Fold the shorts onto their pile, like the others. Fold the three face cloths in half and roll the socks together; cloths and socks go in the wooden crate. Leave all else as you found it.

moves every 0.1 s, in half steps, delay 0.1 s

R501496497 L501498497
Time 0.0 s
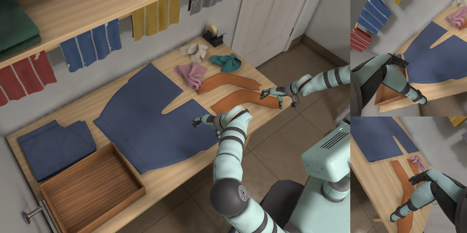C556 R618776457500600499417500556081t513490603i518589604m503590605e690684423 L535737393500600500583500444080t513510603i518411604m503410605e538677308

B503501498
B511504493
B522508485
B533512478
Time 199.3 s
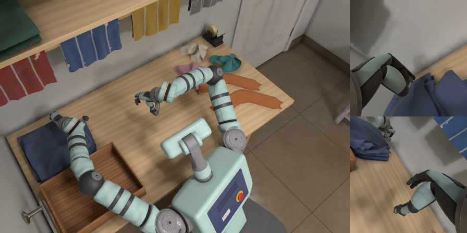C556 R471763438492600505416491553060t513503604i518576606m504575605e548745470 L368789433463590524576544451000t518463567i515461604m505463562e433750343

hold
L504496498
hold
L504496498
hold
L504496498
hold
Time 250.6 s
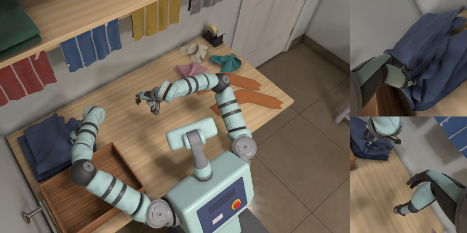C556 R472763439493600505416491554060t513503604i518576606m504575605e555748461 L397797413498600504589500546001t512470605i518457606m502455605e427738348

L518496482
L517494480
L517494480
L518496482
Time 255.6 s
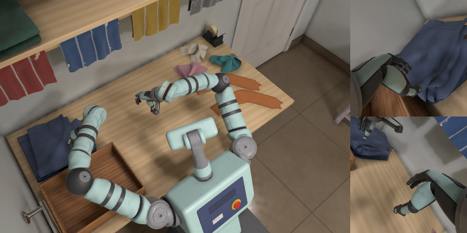C556 R472763439493600505416491554060t513503604i518576606m504575605e555747461 L401783406500600503592499538044t513489604i518432605m504432605e427735339

L487426493499520494500
L486432490500520496500e494508492
L483438489498518496500e491514496
L483448489498516496500
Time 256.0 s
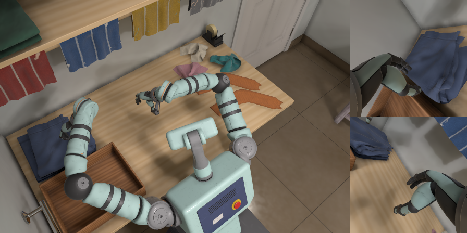C556 R472763439493600505416491554060t513503604i518576606m504575605e555748461 L398768405505600502597495524044t513489604i518432605m504432605e427734335

L486456490499514498500
L495472494
hold
L504498498500500500500
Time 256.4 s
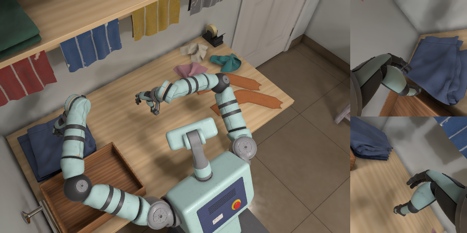C556 R472763439493600505416491554060t513503604i518576606m504575605e555748461 L395761403507600501598493516044t513489604i518432605m504432605e426734334

hold
hold
B500495500
B500485500
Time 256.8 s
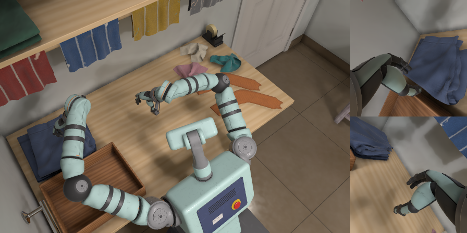C556 R472763439493600505416491554060t513503604i518576606m504575605e555748461 L395761403507600501598493516044t513489604i518432605m504432605e426734333

B500474501
B500465501
L509492504 B500457500
B500449500
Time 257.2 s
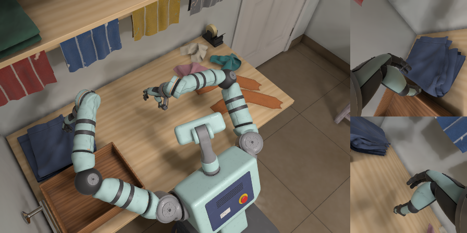C556 R482763447493600505416491554060t513503604i518576606m504575605e563748467 L406761410507600501598493516044t513489604i518432605m504432605e435734340

B500443501
B500439502
B500436501
B500434501
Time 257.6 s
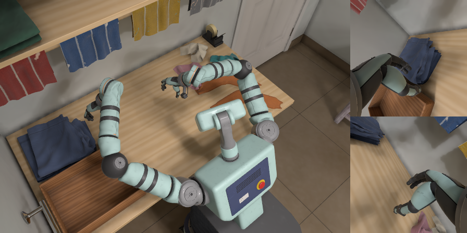C556 R502763462493600505416491553060t513503604i518576606m504575605e582748482 L426761425507600501598493517044t513489604i518432605m504432605e454734354

B500435501
B500437501
B500441501
B500447501
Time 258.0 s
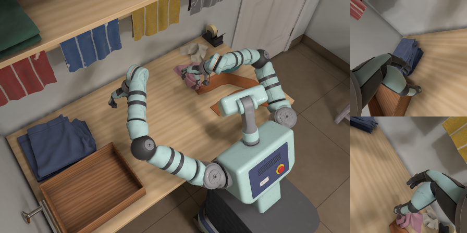C556 R525763479492600505416491553060t513503604i518576606m504575605e605748500 L449761443507600501598493517044t513489604i518432605m504432605e477734371

B500454500
B500462500
B500472501
B500482501
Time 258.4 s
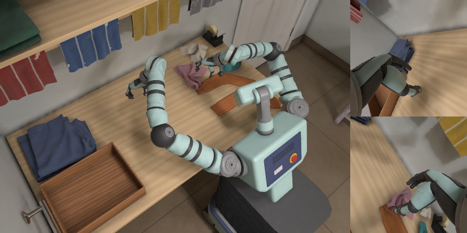C556 R540763491492600504416491553060t513503604i518576606m504575605e621748512 L464761454507600501598493517044t513489604i518432605m504432605e494734384

B500492500
hold
hold
hold
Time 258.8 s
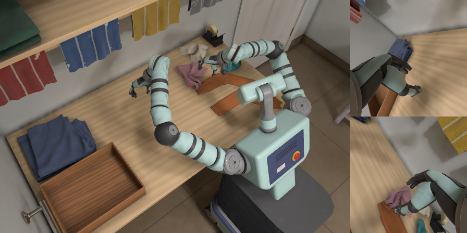C556 R542763493493600505416491553060t513503604i518576606m504575605e625748515 L466761456507600501598493517044t513489604i518432605m504432605e498734387

hold
hold
hold
hold
